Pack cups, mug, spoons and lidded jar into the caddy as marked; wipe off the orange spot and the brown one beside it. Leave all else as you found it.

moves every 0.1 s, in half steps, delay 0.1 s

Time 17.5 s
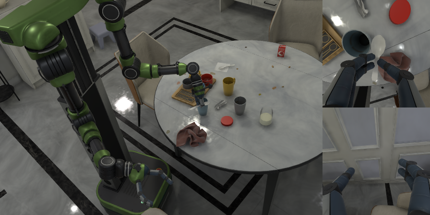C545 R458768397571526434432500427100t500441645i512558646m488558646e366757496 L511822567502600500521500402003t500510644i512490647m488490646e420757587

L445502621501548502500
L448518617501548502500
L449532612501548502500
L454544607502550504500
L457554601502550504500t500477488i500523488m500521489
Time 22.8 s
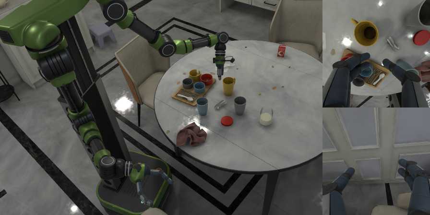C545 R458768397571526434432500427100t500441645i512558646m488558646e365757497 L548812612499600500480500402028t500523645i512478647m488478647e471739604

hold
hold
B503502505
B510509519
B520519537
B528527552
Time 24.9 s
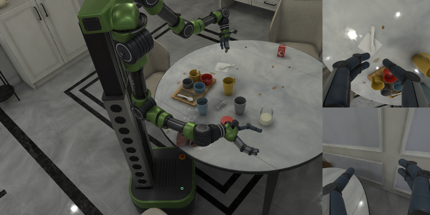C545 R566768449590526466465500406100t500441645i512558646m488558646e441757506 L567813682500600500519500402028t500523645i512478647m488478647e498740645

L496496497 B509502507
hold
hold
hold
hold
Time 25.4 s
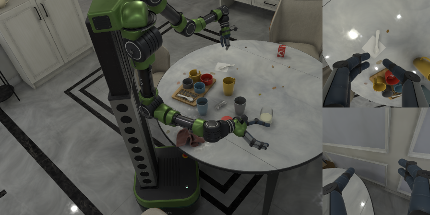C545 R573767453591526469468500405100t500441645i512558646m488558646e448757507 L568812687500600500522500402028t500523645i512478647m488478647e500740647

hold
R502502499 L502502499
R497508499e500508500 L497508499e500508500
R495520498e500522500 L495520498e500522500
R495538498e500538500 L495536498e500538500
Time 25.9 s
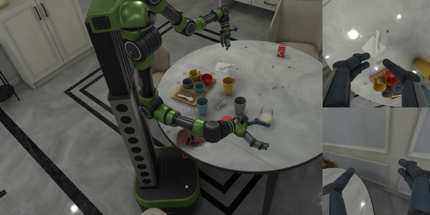C545 R574768453591526469468500405100t500441645i512558646m488558646e448757507 L568813687500600500522500402028t500523645i512478647m488478647e501739648

R496554497e502550499 L496552497e504548503
R499566498e502554499 L499564498e504550503
R499564498e502556499 L500562500e504552503
R499560498e502556499 L499558498e503554501
R497554499e500556500 L497552499e500556500
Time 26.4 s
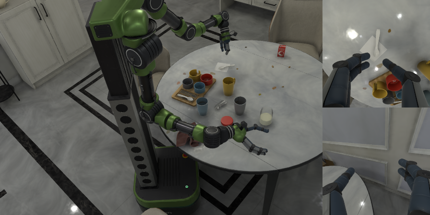C545 R573779453591526469468500405100t500441645i512558646m488558646e448766507 L568823687500600500522500402028t500523645i512478647m488478647e501748648

R496554497e500556500 L496554497e500556500
R496552497e502556499 L496552497e500554500
R497554499e502556499 L499552498e503554501
R499554498e502556499 L499550498e503554501
R499554498e502556499 L499552498e503554501
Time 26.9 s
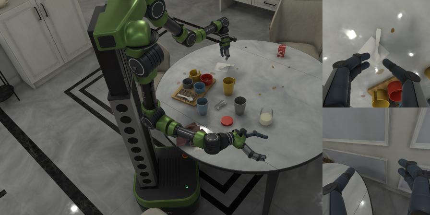C545 R573790453591526469468500405100t500441645i512558646m488558646e448777507 L568835687500600500522500402028t500523645i512478647m488478647e501760648

R499548498e502556499 L497546499e500556500
R497534499e502550499 L497534499e499550498
R497518499
hold
hold
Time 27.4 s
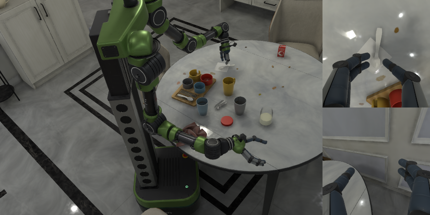C545 R573799453591526469468500405100t500441645i512558646m488558646e448788507 L568843687500600500522500402028t500523645i512478647m488478647e501770648

hold
L504518498
L507536496500502500500
L507548496
L503550496
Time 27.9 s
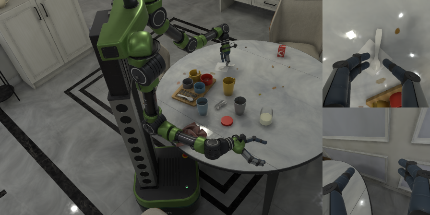C545 R573799453591526469468500405100t500441645i512558646m488558646e448788507 L569847687500600500521500402028t500523645i512478647m488478647e502770648

L502540499
L499532498t500496500i500504500m500504500
L499520498i500505500m500505500
L497512499t500496500i500505500m500505500
Lt500496500i500505500m500505500
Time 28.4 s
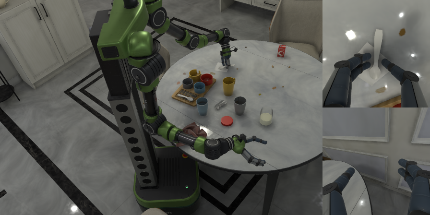C545 R573799453591526469468500405100t500441645i512558646m488558646e448788507 L569854687500600500521500402021t500520645i512481646m488481647e505766651

Lt500496500i500505500m500505500
Lt500496500i500505500m500505500
Lt500496500i500505500m500505500
Lt500496500i500504500m500505500
Lt500496500i500504500m500504500
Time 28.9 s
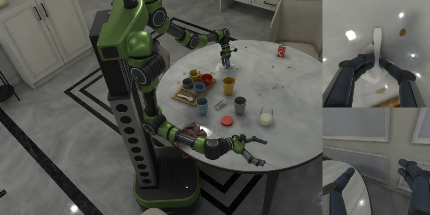C545 R573799453591526469468500405100t500441645i512558646m488558646e448788507 L569854687500600500521500402009t500514645i512488646m488488646e506766651

Lt500496499i500504499m500504499
Lt500485493i500512495m500512495
L496492497t500476487i500519491m500519491
L496472497t500474486i500521490m500521490
L498452496
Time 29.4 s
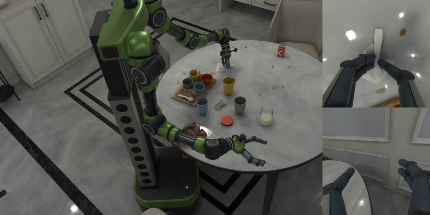C545 R573799453591526469468500405100t500441645i512558646m488558646e448788507 L569854687500600500521500402004t500511644i512490646m488490646e506766651

L498440496t500476487
L496448497t500477487
L496468497
hold
hold
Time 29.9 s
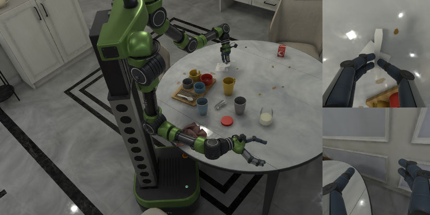C545 R573799453591526469468500405100t500441645i512558646m488558646e448788507 L569845686500600500521500402004t500510644i512490646m488490646e502770648

hold
hold
L495498491504514500500
L493500483510530501500
L489506472517550502500
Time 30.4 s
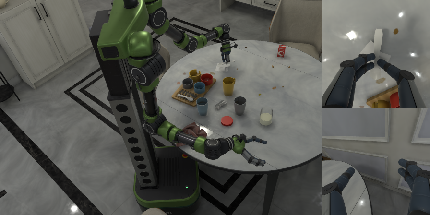C545 R573799453591526469468500405100t500441645i512558646m488558646e448788507 L569845686500600501518501402004t500510644i512490646m488490646e502770648

L487508464523564501500
L485512456525574500500
L484510454526580497500
L481510453525580496500
L480510454524582494500
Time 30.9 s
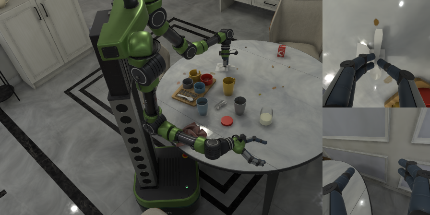C545 R573799453591526469468500405100t500441645i512558646m488558646e448788507 L567847679504599516471517406004t500510644i512490646m488490646e500775639

L477508453521582493500
L474506453520582491500
L471500452518582490500
L469496451516584491500
L466488450512584493500
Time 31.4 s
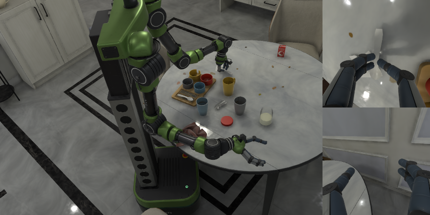C545 R573799453591526469468500405100t500441645i512558646m488558646e448788507 L563849670522595523427532440004t500510644i512490646m488490646e489782627

L463484449511584494500
L460476447507584496500
L456468444505584497500
L452462442503586501500
L447460440504586503500
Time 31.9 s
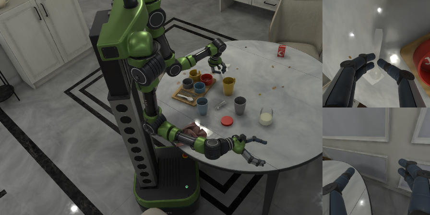C545 R573799453591526469468500405100t500441645i512558646m488558646e448788507 L555844659537592511408537493004t500510644i512490646m488490646e475787618

L441458439503586505500
L437460439502584508500
L431462437504584511500
L426464436505584513500
L419470435508584514500
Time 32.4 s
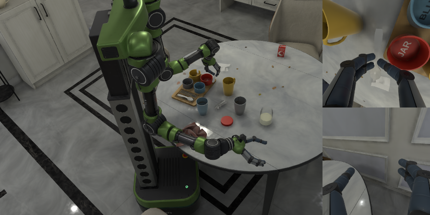C545 R573799453591526469468500405100t500441645i512558646m488558646e448788506 L543836646533594491418533547004t500510644i512490646m488490646e461788611

L416474434509584516500
L413480436510584515500
L409484438512582514500
L407492442514582513500
L404498445516582512500
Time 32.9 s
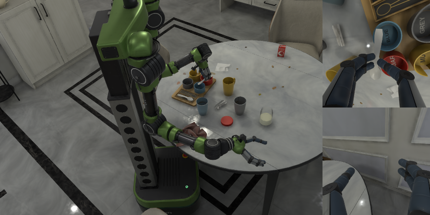C545 R573799453591526469468500405100t500441645i512558646m488558646e448788506 L526832633515598484456521588004t500510644i512490646m488490647e444787607

L403506453516584509500
L405512459516584505500
L408520466515584503500
L412528473514582501500
L426538481514582501500
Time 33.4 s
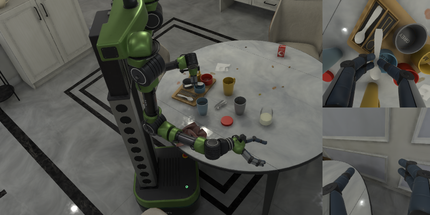C545 R573799453591526469468500405100t500441645i512558646m488558646e448788506 L506834624501600491512508599004t500510644i512490646m488490647e420780609

L439544488513578500500
L459542493511566499500
L477536495508550498500
L490524499504530498500
hold
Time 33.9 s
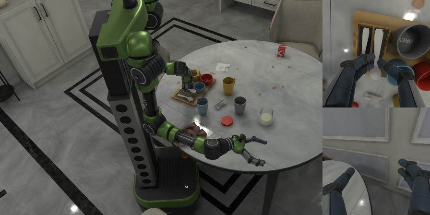C545 R573799453591526469468500405100t500441645i512558646m488558646e448788506 L496842622499600500557501582004t500510644i512490646m488489647e404770618

hold
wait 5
L500500500
hold
hold
L500514500500502500500
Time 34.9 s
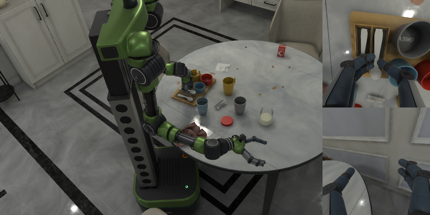C545 R573799453591526469468500405100t500441645i512558646m488558646e448788506 L496843622500600500560500580004t500510644i512490646m488489647e402769618

L498526501500504500500
L498534501
L498532501
L498528501
L500522500t500483492i500516492m500517492
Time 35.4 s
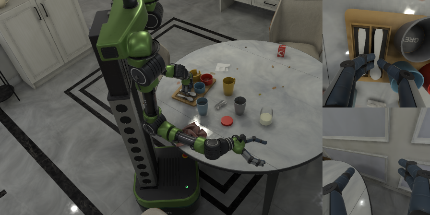C545 R573799453591526469468500405100t500441645i512558646m488558646e448788506 L496848622500600500561500579004t500510644i512490646m488489647e403769617

Lt500494498i500506498m500506498
L500506500t500501500i500499500m500499500
L498502501t500501499i500497500m500497500
L498500501t500501499i500496500m500495500
L497496499t500501499i500495501m500495501
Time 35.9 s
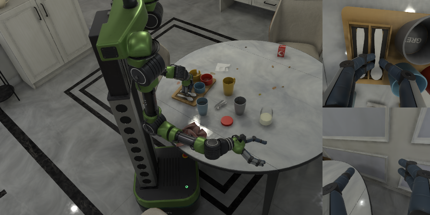C545 R573799453591526469468500405100t500441645i512558646m488558646e448788506 L497850622500600500561500579008t500514644i512489646m488490646e404770617

L497492499i500495501m500495502
Li500495501m500495502
Lm500495501
Lt500499500i500499500
Lm500496500
hold
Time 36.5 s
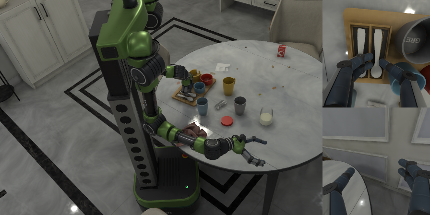C545 R573799453591526469468500405100t500441645i512558646m488558646e448788506 L496849622500600500561500579013t500514644i512485646m488485646e403769617

Lm500497501
L500488500t500510501i500490500m500487501
L499468498t500519502i500482500m500476500
L503446485t500526501i500475500m500470499
L508428464t500528501i500473500m500475499
L518422438t500523500i500478500m500483500
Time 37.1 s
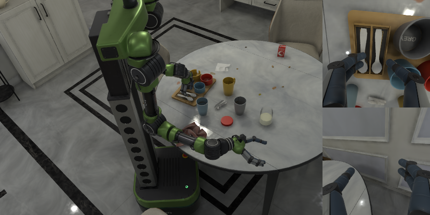C545 R573799453591526469468500405100t500441645i512558646m488558646e448788506 L497843621500600500561500579057t500536645i512465647m488459647e403769618

L527424417
L536432403
L542436393m500499500
L546442388
L550446386
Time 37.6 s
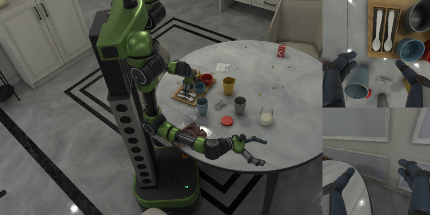C545 R573799453591526469468500405100t500441645i512558646m488558646e448788506 L503829604500600500561500579090t500554645i512447647m488447647e418774637

L551454388
L550462395
L543476412
L533496436500498500500
L520508462
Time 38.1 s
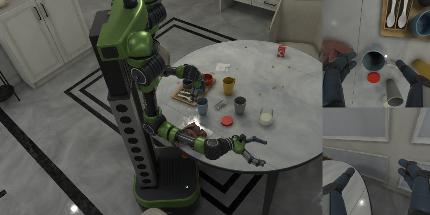C545 R573799453591526469468500405100t500441645i512558646m488558646e448788506 L513821583500600500561500579090t500554645i512447647m488447647e441785629

hold
L503504494
hold
hold
hold
L501520502
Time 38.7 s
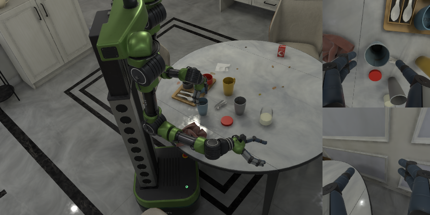C545 R573799453591526469468500405100t500441645i512558646m488558646e448788506 L515822579500600500560500580090t500554645i512447647m488447647e446786625

L504540503
L505554504
L502556504t500496500i500504500m500504500
L501546502t500488500i500512500m500511500
L498536501t500488500m500512500
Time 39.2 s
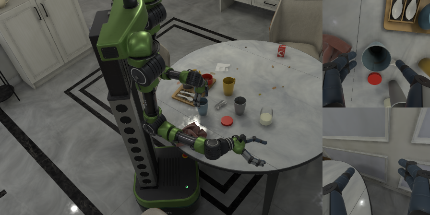C545 R573799453591526469468500405100t500441645i512558646m488558646e448788506 L516830579500600501560500580089t500553645i512448647m488448647e445786625

L498520501t500489500i500512500m500512500
L498510501t500496500i500503500m500503500
Lt500487498i500510499m500509499
Lt500476495i500517497m500516497
Lt500474494i500520497m500519497
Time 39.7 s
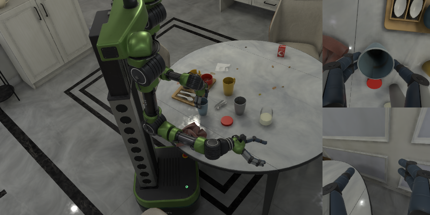C545 R573799453591526469468500405100t500441645i512558646m488558646e448788506 L516834579500600500560500580064t500541645i512460647m488460647e445786626

Lt500476495i500520497m500519497
L498488501500498500500t500481497i500517498m500516498
L497468504500494500500t500484497i500515498m500514498
L498452522500484500500t500485498i500514498m500513498
L499444548499472498500t500486498
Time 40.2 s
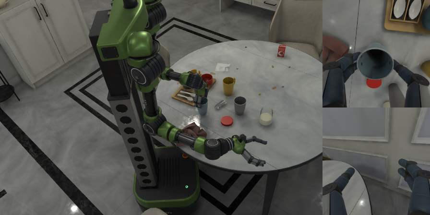C545 R573799453591526469468500405100t500441645i512558646m488558646e448788506 L516832580500600500559500581062t500539645i512460646m488460646e445786626

L498444581500460500500i500513499m500512499
L497444607500454500500t500487499i500512499m500511499
L496448623500450500500
L494450631502450499500
L496454634502450499500
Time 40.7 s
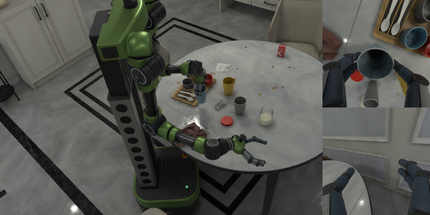C545 R573799453591526469468500405100t500441645i512558646m488558646e448788506 L516821598500600499534501594062t500540645i512460647m488460647e438785624

L496462634503450501500
L497474627503452501500
L496486618503452501500
L496500598502458499500
L496512568502466499500
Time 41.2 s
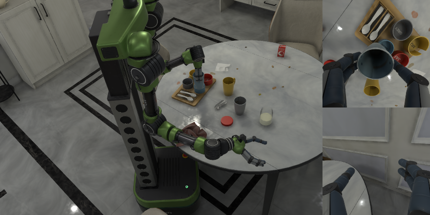C545 R573799453591526469468500405100t500441645i512558646m488558646e448788506 L515815623500600499500501600062t500540645i512460647m488460647e433785614

L498518538503476501500
L498514517
hold
L498502501502498499500
hold
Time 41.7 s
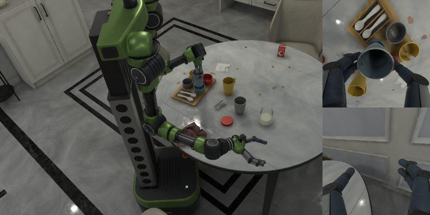C545 R573799453591526469468500405100t500441645i512558646m488558646e448788506 L515817630499600500487500599062t500540645i512460647m488460647e435785610

hold
L498498501
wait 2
L502514504
L503530505
L503546505
